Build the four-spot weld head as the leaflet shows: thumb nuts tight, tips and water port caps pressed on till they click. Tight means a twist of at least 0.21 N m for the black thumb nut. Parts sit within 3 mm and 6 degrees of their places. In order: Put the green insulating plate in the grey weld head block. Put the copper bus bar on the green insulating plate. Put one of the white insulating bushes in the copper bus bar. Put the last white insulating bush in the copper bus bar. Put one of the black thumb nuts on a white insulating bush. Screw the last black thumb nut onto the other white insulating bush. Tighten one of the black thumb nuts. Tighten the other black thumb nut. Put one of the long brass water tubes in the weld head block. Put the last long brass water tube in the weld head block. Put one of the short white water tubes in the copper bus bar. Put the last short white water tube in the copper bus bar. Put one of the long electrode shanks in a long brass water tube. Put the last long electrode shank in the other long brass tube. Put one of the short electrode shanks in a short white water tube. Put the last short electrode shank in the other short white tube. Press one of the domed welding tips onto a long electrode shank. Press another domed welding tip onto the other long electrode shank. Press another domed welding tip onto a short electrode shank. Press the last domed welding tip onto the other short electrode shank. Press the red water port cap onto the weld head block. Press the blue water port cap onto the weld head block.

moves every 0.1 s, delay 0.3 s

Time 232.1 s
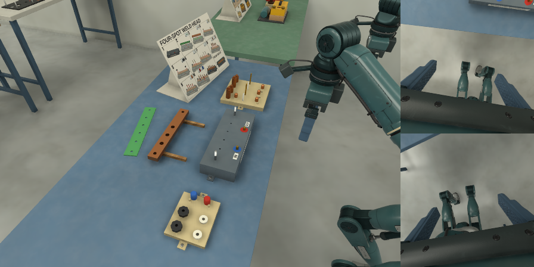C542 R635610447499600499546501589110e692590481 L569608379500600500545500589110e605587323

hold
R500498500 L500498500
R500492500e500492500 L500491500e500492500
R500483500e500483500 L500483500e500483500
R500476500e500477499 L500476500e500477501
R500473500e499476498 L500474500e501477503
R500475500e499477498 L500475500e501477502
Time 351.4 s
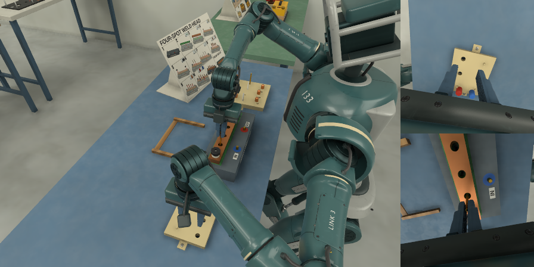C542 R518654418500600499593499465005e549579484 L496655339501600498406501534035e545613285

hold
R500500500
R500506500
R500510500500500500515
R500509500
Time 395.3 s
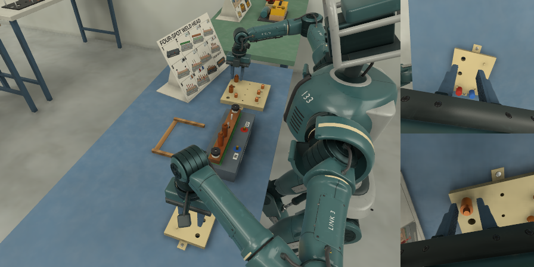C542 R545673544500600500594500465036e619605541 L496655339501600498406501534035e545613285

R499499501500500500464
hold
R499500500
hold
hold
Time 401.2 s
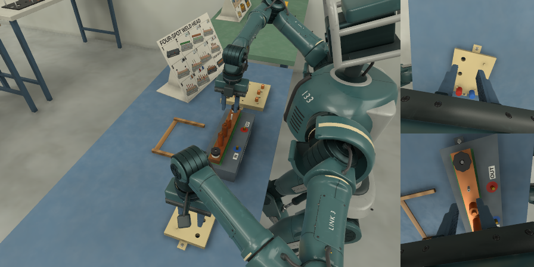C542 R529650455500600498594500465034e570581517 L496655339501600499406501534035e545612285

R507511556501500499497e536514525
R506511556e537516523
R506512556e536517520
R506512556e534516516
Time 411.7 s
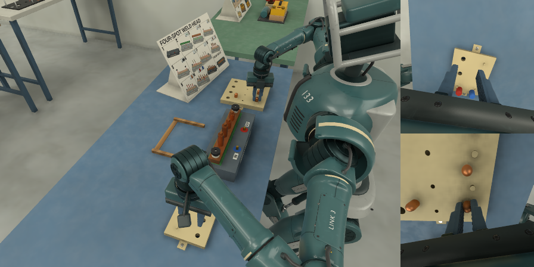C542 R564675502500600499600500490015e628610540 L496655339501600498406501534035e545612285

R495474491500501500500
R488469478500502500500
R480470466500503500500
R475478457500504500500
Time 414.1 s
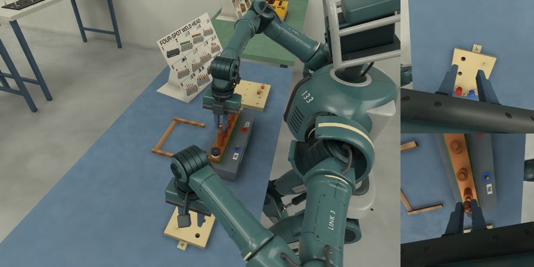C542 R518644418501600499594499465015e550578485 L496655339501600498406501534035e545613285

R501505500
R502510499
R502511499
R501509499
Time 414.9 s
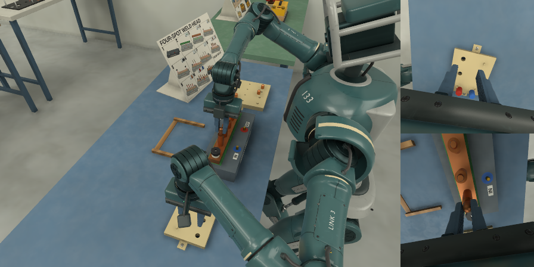C542 R518648418500600499594499465015e549579485 L496655339501600498406501534035e545613285

hold
hold
hold
R500503500
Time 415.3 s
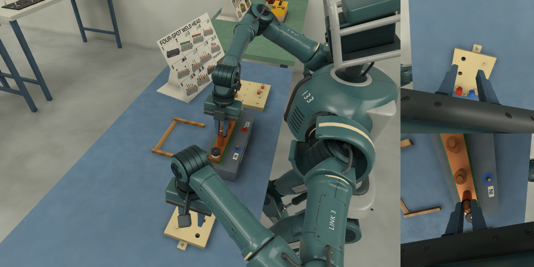C542 R518650418500600499594500465015e549580485 L496655339501600498406501534035e545613285

R500500500
R500498500
R500497500
hold
R500498500
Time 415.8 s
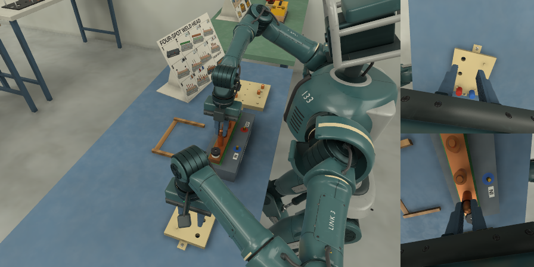C542 R518651418500600499594499465015e549580485 L496655339501600499406501534035e545613285

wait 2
R500501500
R500502500500500500514
R500502500
hold
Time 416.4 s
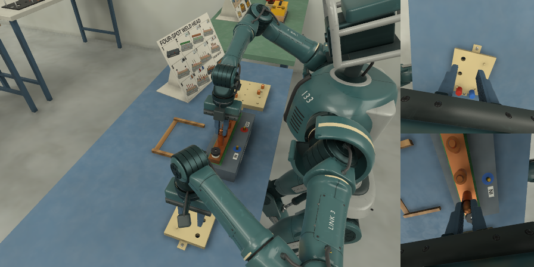C542 R519650418500600499594499465015e549580485 L496655339501600499406501534035e545613285

hold
R500498500
R501487501
R501475506
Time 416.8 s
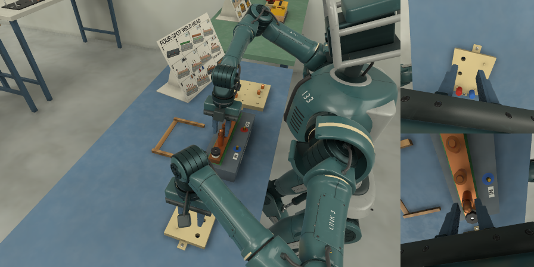C542 R518650418500600499594499465029e549580485 L496655339501600498406501534035e545613285

R505476522
R509486539500500500504
R512499549e522497542
R513508551
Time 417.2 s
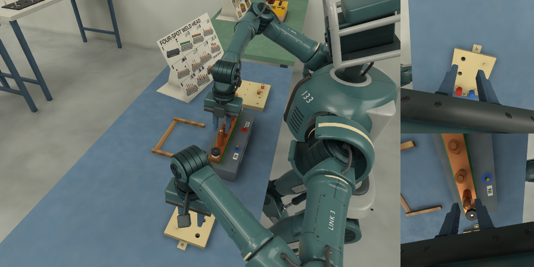C542 R519644419500600499594499465029e552577489 L496655339501600499406501534035e545613285

R514512551500500499497
R513513552
R513513553
R513512553
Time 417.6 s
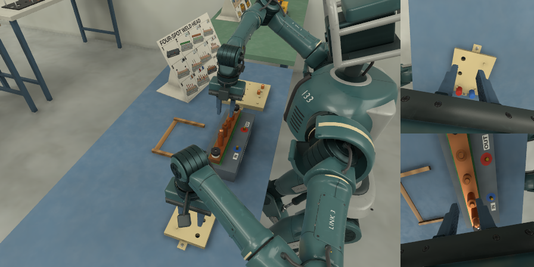C542 R524644439500600498594500465033e562578507 L496655339501600499406501534035e545612285

R513512552e536511534
R513512551e538511530
R513512552501500500500
R513512552
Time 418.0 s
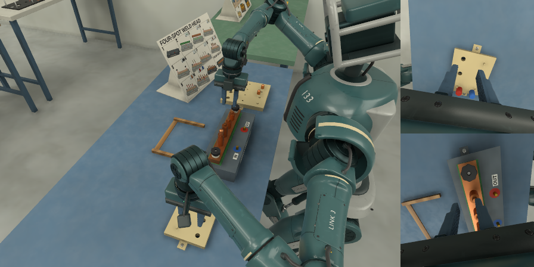C542 R529649461500600498594499465030e576584524 L496655339501600499406501534035e545612285

R513513552
R513512552
R513512552e540517515
R513512550e537515511
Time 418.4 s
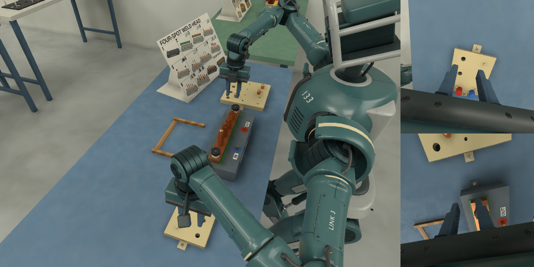C542 R535654483500600499594500465030e593591534 L496655339501600499406501534035e545613285

R510510542
R508507532
R504504517
R501501506
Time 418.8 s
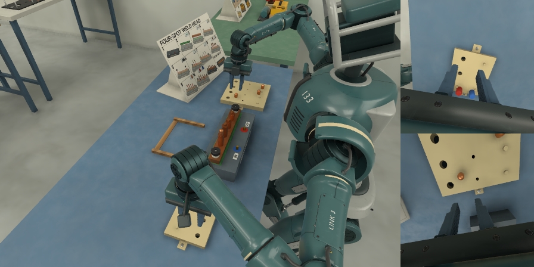C542 R540659504500600499594500465030e608598539 L496655339501600499406501534035e545613285

hold
hold
R500500500
R500502500
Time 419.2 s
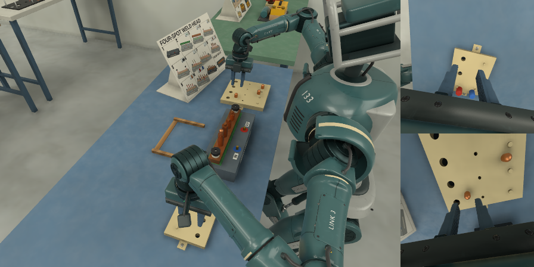C542 R541661510500600499594500465030e611600540 L496655339501600499406501534035e545613285

R500510499
R500519498
R500525499
R500526499
R500523500
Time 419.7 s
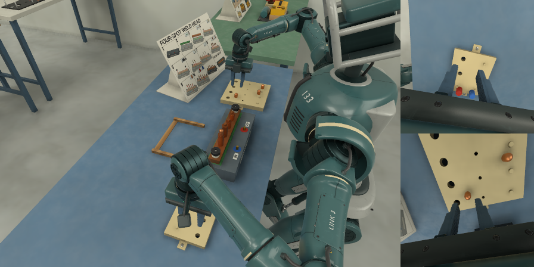C542 R541663510500600499594500465030e610601540 L496655339501600499406501534035e545613285

R500519500
R500511500
hold
hold
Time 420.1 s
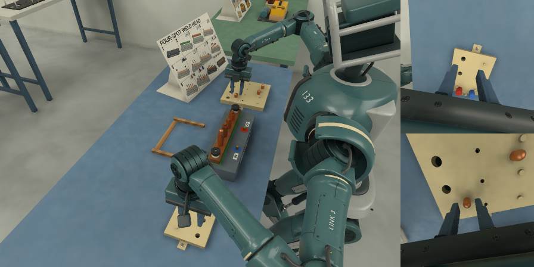C542 R541673510500600499594500465030e609604540 L496655339501600498406501534035e545613285

R500500500500500500470
R500500500
hold
hold
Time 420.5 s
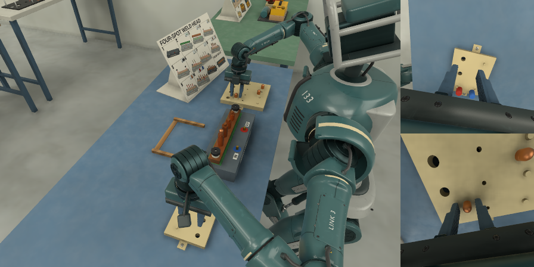C542 R541675510500600499594500465027e608604540 L496655339501600498406501534035e545613285

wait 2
R500498500
R500485500e502492499
R499471498
R497461488
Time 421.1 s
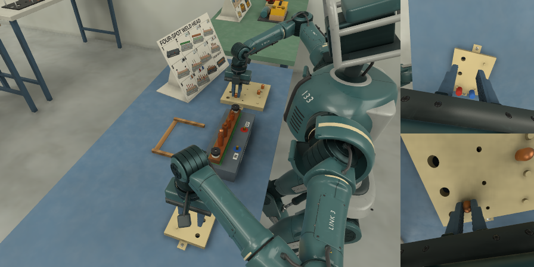C542 R541675510500600499594500465015e608604540 L496655339501600498406501534035e545613285

R495460476
R491469462
R488482451
R487489446e459479485
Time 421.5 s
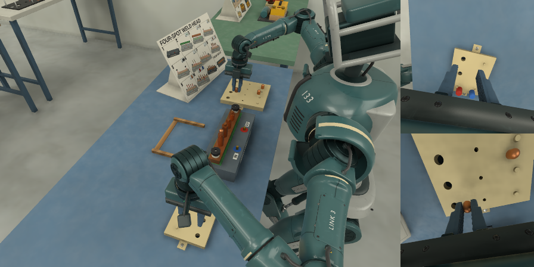C542 R541663507500600499594500465015e607598539 L496655339501600498406501534035e545613285

R487490445e458478481
R488489445e458481478
R488490445e459483475
R487490446e460483471
